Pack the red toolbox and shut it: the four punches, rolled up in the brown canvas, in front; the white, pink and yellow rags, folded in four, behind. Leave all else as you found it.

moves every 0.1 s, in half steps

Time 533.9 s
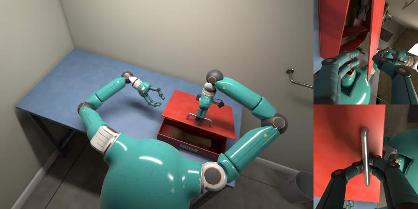C553 R565702386489595471468469410000t500496643i512503644m488502644e626658354 L517719426583523450540412525029t500524645i512478646m488478646e413731412

L479496505
L489498503
hold
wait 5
L499500497
hold
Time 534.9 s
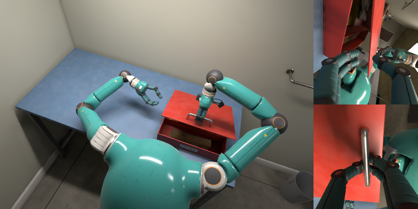C553 R565702386490595471468469410000t500496643i512503644m488502644e626658354 L514718426583523449540412525029t500524645i512478646m488478646e412730411

hold
hold
R497496496i500489494
R497500494
R498506492
R497508489
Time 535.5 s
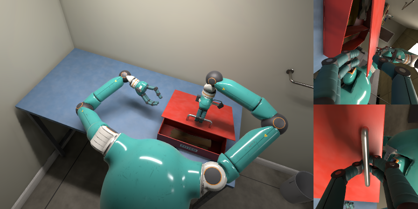C553 R565703386489595471468469410000t500496643i512503644m488502644e626658353 L514718426583523449540412525029t500524645i512478646m488478646e412730411

R495512488
R496514486
R494518486
R494520486
R494524486
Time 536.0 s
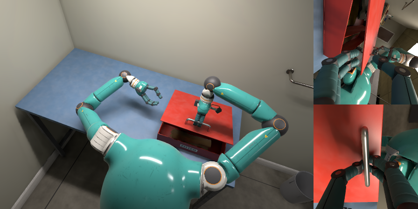C553 R564709383490595471468469410000t500496643i512503644m488502644e628660353 L514718426583523449540412525029t500524645i512478646m488478646e412730411

R495526484
R494526486
R494528486e504504497
R494530486e504504497
R494530486
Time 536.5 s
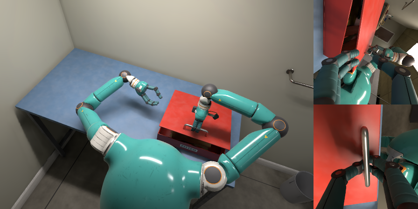C553 R563718379490595471468469410000t500496643i512502644m488502644e629662353 L514718426583523449540412525029t500524645i512478646m488478646e412730411

R496530486m500488494
R495528488
R495530488
R497530489
R496526491
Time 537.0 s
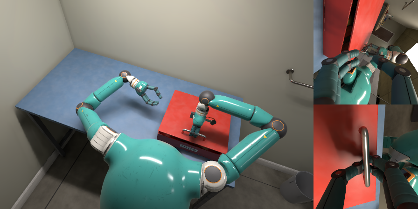C553 R562727377490595471468469410000t500496643i512502644m488501644e630666353 L514718426583523449540412525029t500524645i512478646m488478646e412730411

R498524492
R497524494
R497522494t500518490
R498518495
R497514496
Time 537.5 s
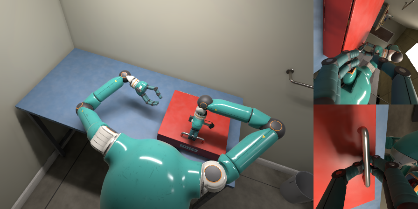C553 R562733376490595471468469410000t500497643i512502644m488501644e631669354 L514718426583523449540412525029t500524645i512478646m488478646e412730411

R497510496
R497506496m500487493
Ri500489495
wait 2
Rt500514492i500491496m500490495
Rt500500498i500503500m500502499
Rt500485502i500515502m500516502
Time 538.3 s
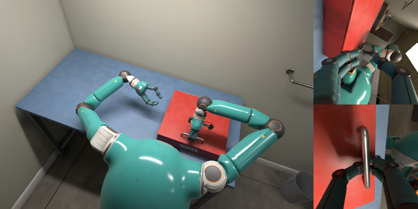C553 R561735376490595471468469410000t500497643i512503644m488503645e631670355 L514718426583523449540412525029t500524645i512478646m488478646e412730411

Rt500479502i500519502m500520502
Ri500516502
hold
Rt500495501
Rt500496501
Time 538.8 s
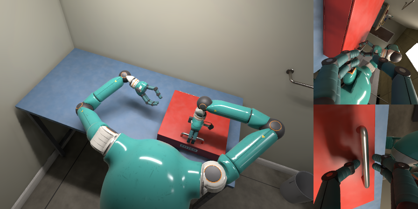C553 R561734376490595471468470410027t500479644i512522647m488522647e631670355 L514718426583523449540412525029t500524645i512478646m488478646e412730411

Rt500495501
Rt500495502
R502500501t500495502
Rt500495502
Rt500495502
R500500500t500495501
hold
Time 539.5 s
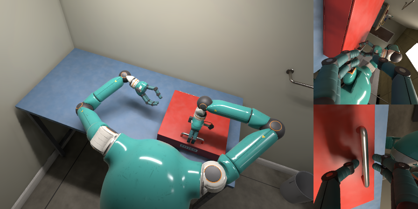C553 R561734376490595471468470410029t500476646i512522647m488522647e631670354 L514718426583523449540412525029t500524645i512478646m488478646e412730411

Rt500495501
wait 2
R502490505t500487500i500509500m500509500 L494496499t500509500i500491500m500491500
R504476509t500476499i500517500m500517500 L487494500t500517500i500483500m500482500
R505464512t500475499i500524500m500524500 L480492499t500523500i500476500m500476500
R505458512t500478499i500526500m500526500e498478492 L477492497t500526500i500473500m500473500
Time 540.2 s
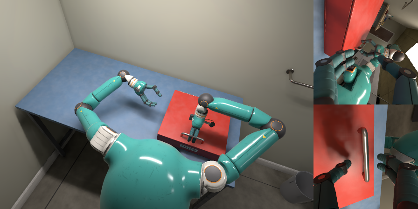C553 R562729377490595471468469410066t500455646i512537647m488537647e631668354 L512717426583523449540412525059t500539646i512463647m488463647e410729410

R507454513t500482500i500527500m500527500e496474491 L474490498t500526500i500472500m500473500
R510456510t500477500i500527500m500524500 L476488498t500528500i500474500m500473500
R516456508t500485501i500516500m500520499 L478490495t500517500i500484500m500484500
R521456507i500510499 L477488492i500490499m500490499
R524458502t500496499i500504499 L478486490t500504499
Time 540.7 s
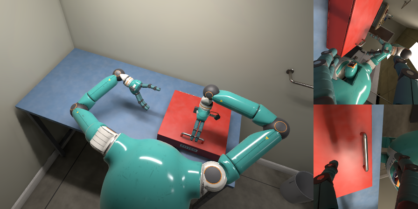C553 R566717380489595471468469410126t500428646i512571647m488573647e631663351 L505714425583523450540412525126t500573646i512428647m488428647e405727407

R525462500t500497499 L481486490t500503500
R527460501 L482484488t500502500
R529460502 L482484488
R527460501 L482484486
R525462500 L482486486e481484490
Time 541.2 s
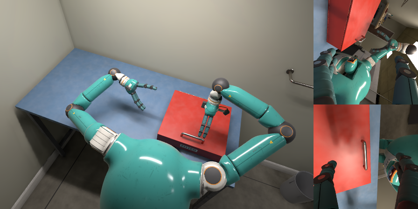C553 R573706380489595471468469410126t500424645i512574647m488575646e632660345 L500710422583523450540412525126t500576646i512426647m488427646e401725404

R524464502 L484486487
R522468501 L486486488
R518472500 L490488490
R513480500 L492492494
hold
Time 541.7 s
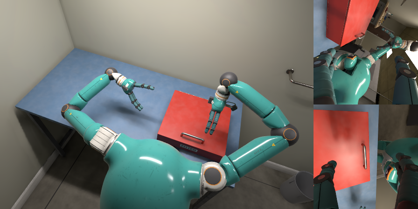C553 R578698380489595471468469410126t500424645i512574647m488575646e633659343 L496707419583523450540412525126t500576646i512426647m488427646e397722402

L498500499
R500500500
hold
hold
hold
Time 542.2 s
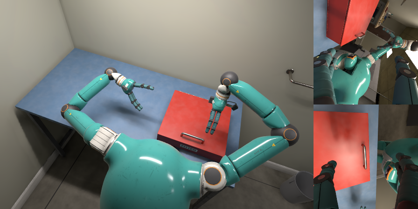C553 R579698380489595471468469410126t500424645i512574647m488575646e633659342 L496707419583523449540412525126t500576646i512426647m488427646e397722402

hold
L499500502
hold
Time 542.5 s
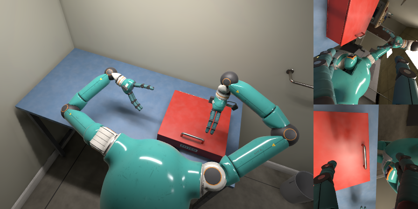C553 R579698380489595471468469410126t500424645i512574647m488575646e633659342 L496707419583523449540412525126t500576646i512426647m488426646e397722402

hold
hold
hold
hold
hold
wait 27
done
